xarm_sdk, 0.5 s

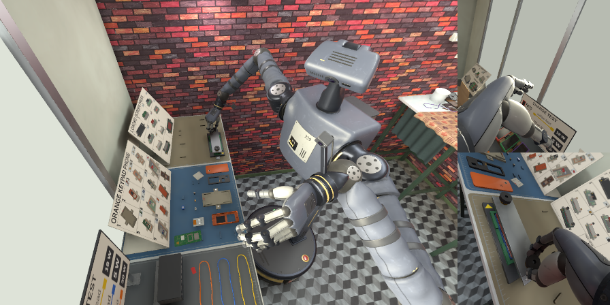R 256 -577 909, 0 0 -100, 91 42 0, 22, tips 10 27 124, 24 61 125, 7 67 126, -10 43 56, -22 42 51. L 483 247 1409, 80 -46 -38, -58 -73 -35, 96, tips 15 12 123, 21 -106 124, 4 -106 125, -13 -107 122, -28 -104 102. Base. Camera 613 428 1805, -29 -63 -72, -91 40 1
right.set_servo_cartesian([255.9, -576.5, 909.0, 180.0, -0.3, 115.0])
right.set_gripper_position(192)
right.move_thumb(10.3, 27.5, 124.1)
right.move_index(23.8, 61.0, 124.9)
right.move_middle(7.1, 67.4, 125.9)
right.move_ring(-10.4, 42.8, 55.8)
right.move_little(-21.9, 41.7, 50.9)
left.set_servo_cartesian([482.6, 246.5, 1408.5, -137.1, -58.8, -77.0])
left.set_gripper_position(850)
left.move_thumb(15.0, 12.0, 123.1)
left.move_index(21.1, -105.6, 124.2)
left.move_middle(4.0, -106.2, 125.3)
left.move_ring(-12.6, -106.9, 121.5)
left.move_little(-28.1, -104.4, 102.2)
base.move(0.0, 0.0, 0.0)

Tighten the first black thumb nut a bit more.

right.set_servo_cartesian([257.3, -580.6, 908.7, 179.9, 0.0, 105.5])
right.set_gripper_position(56)
right.move_thumb(26.8, 55.5, 114.1)
right.move_index(21.3, 50.5, 121.1)
right.move_middle(5.5, 49.2, 118.6)
right.move_ring(-10.6, 43.1, 55.5)
right.move_little(-21.5, 41.7, 50.9)
left.set_servo_cartesian([483.5, 244.8, 1408.5, -137.1, -58.8, -77.0])
